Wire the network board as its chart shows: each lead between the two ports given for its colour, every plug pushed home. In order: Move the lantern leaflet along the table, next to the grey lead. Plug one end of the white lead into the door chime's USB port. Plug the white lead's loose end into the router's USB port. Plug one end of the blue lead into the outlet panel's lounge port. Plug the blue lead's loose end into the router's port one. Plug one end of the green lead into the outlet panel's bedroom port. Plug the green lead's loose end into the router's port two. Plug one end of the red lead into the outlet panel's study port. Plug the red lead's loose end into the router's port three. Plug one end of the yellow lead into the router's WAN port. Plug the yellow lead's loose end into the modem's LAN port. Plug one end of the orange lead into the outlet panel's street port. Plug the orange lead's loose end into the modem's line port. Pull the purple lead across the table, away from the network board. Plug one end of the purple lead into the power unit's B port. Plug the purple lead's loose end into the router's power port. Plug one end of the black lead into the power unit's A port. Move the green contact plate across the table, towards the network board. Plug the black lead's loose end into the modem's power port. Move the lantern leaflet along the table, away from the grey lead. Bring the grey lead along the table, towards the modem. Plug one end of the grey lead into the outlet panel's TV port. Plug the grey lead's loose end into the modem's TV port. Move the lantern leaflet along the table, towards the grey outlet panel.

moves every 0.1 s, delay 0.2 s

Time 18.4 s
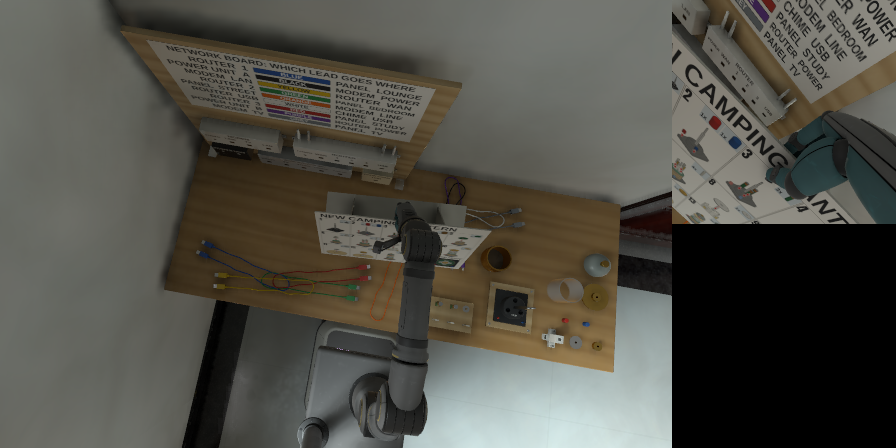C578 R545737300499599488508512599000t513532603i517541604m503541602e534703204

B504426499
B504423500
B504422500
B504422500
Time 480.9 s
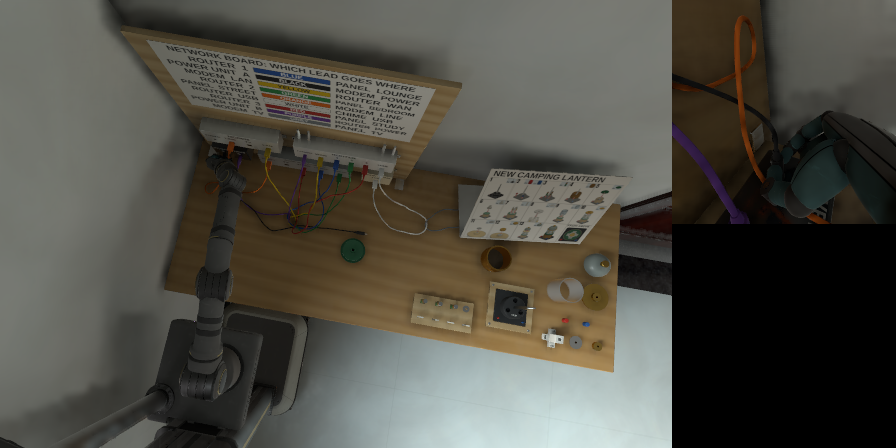C578 R410821376517572567402506518002t518527591i516547592m505537553e424765267

R497489478t497489501i498513500m500501503
R494478464t499493500i499505500m500500503
R492470454t500499500i500501500m500499502
R491464450i500499500
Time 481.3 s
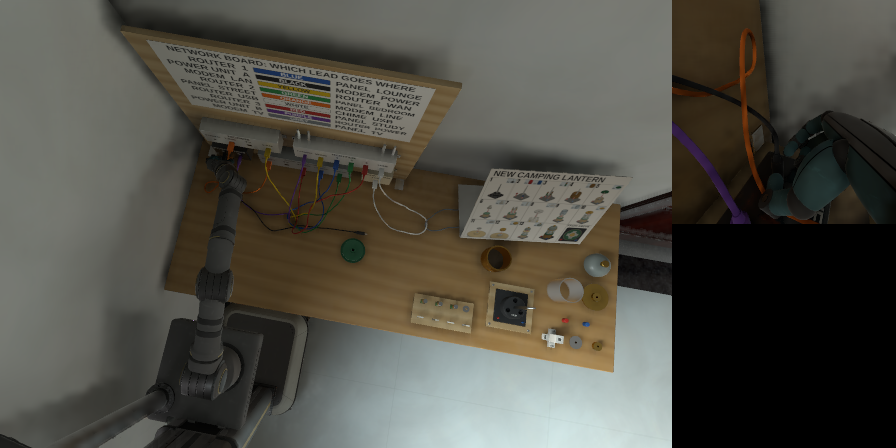C578 R410820374517572567402507518016t514519591i514559591m505537560e426759265

R491464452
R494474466i500499500
R497486482
hold
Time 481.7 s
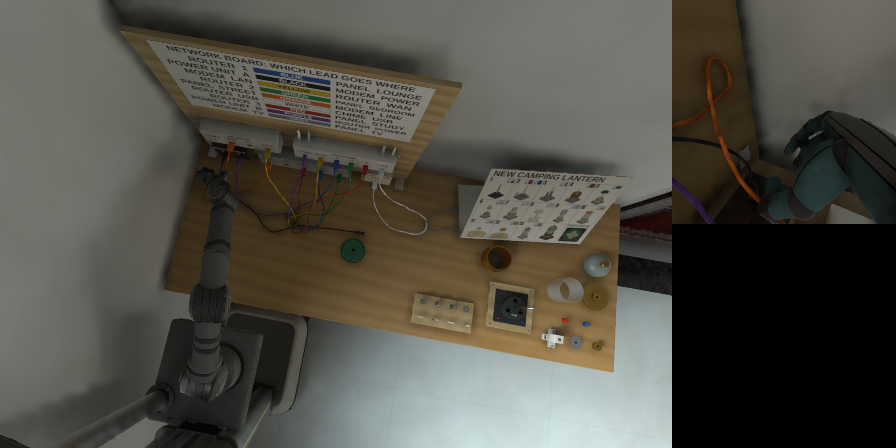C578 R407810358517572568402506518018t513518591i514560591m505537562e428741253

hold
hold
R496498477t500497500i500503500e499486484
R492497454e500474467
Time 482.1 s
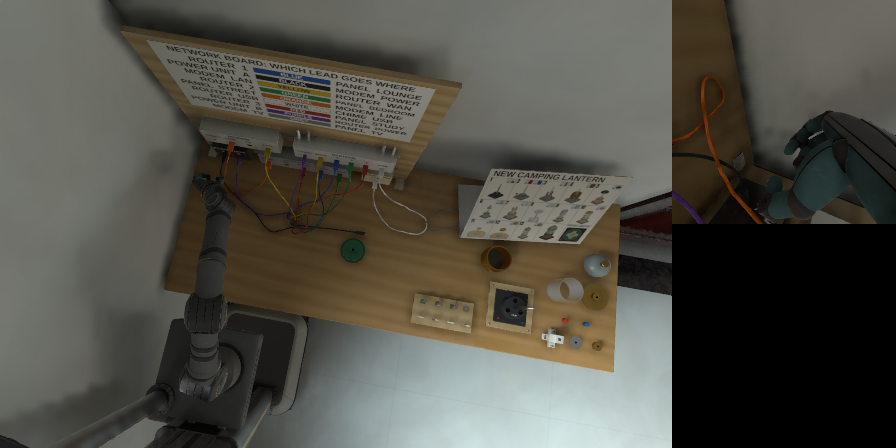C578 R406806354517572567402507518017t514518591i514560591m505537562e428737249

R489496433t500498500e500465452
R488495428e495466447
R488488430
R489477436
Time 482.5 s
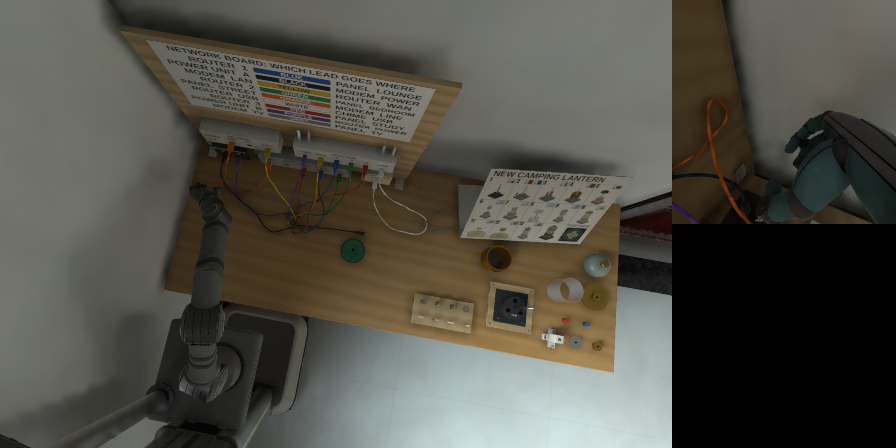C578 R404805343517572567402506518021t513516591i514562591m505537562e428730240

R492461450
R495451466
R497460483
R499477493
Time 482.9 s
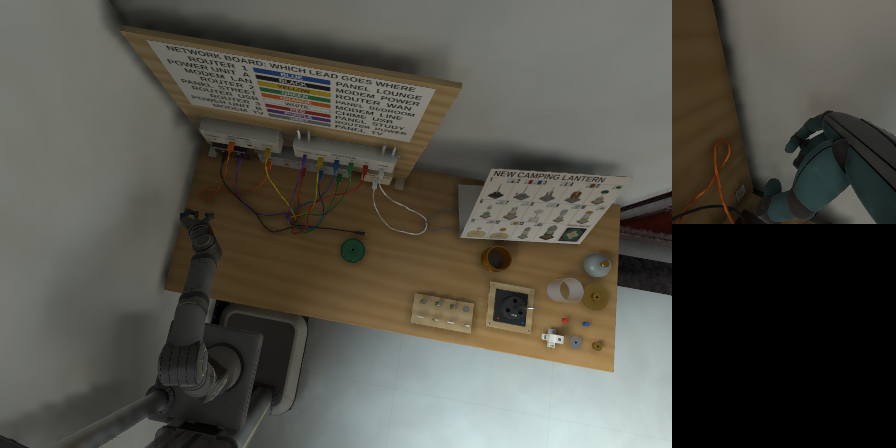C578 R400799321517572568402506518021t513516591i514563591m505537562e420720221

hold
hold
hold
hold
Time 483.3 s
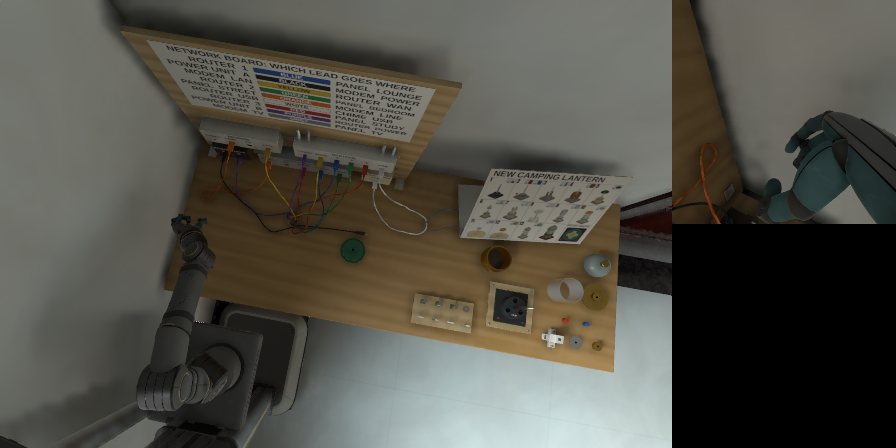C578 R399789317517572567402507518021t513516591i514563591m505537562e414718212

hold
hold
R501500501
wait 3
B500499500
B500490500
B500476500
R503499500 B500460500
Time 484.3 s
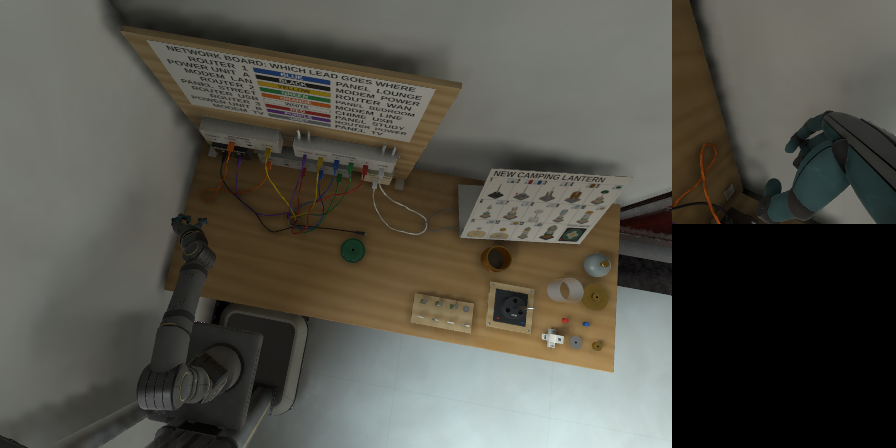C578 R399789317517572567402507517021t513516591i514563591m505537562e414718212

B500453500
B500456500
B500470500
B501486500
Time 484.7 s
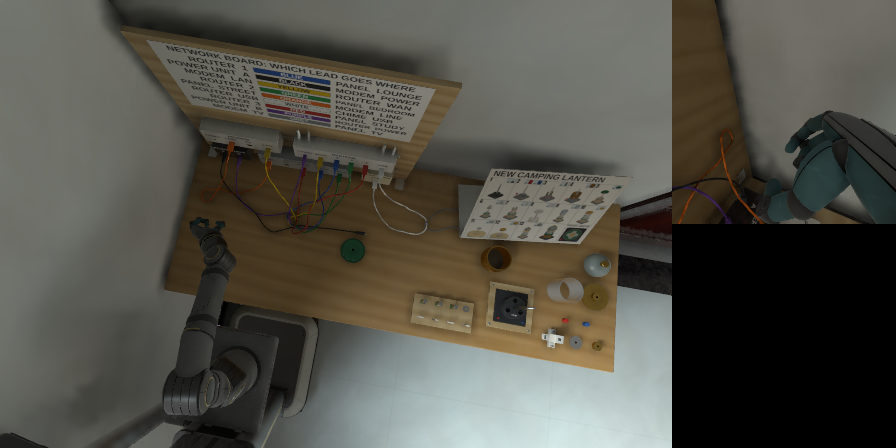C578 R415789314517572567402506518021t513516591i514563591m505537562e427718210

hold
hold
hold
hold
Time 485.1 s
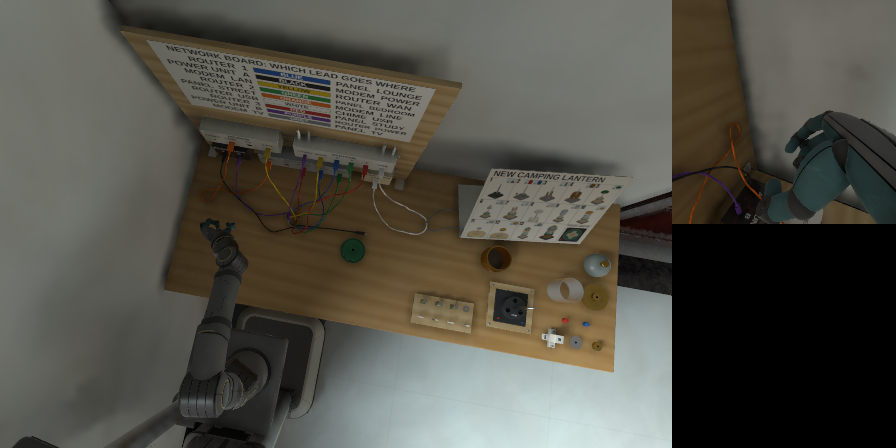C578 R420789313517572567402506517021t513516591i514563591m505537562e435718209

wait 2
R502500501500501500500
R515501507500507502500
R542504517499520507500
R583512527497539512500
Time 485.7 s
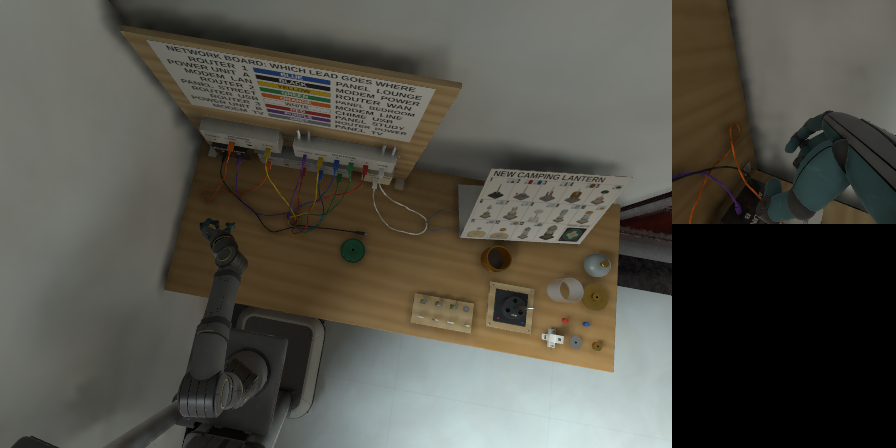C578 R420789313517572567402506518021t513516591i514563591m505537562e435718209

R626524529495557516500
R661540516493572517500e533511533
R680553492492580516500e534515536
R678560465492580512500e531518535
